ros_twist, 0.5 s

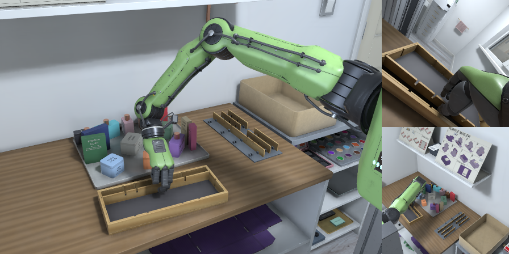R 385 -459 33, 12 5 -99, 1 100 5, 19, tips 13 26 126, 20 60 126, 5 61 124, -10 40 66. Base. Camera 660 292 662, -38 -79 -48, -90 42 2

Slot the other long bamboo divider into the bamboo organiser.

twist: {linear: {x: 0.003, y: -0.002, z: 0.113}, angular: {x: 0.02, y: 0.00, z: 0.00}}
gripper: {position: 0.022}
thumb: {thumb_x: 0.000, thumb_y: 0.000, thumb_z: 0.000}
index: {index_x: 0.002, index_y: 0.002, index_z: 0.001}
middle: {middle_x: -0.002, middle_y: 0.000, middle_z: 0.001}
ring: {ring_x: 0.000, ring_y: 0.000, ring_z: 0.000}
cmd_vel: {linear: {x: 0.000, y: 0.000}, angular: {z: 0.000}}
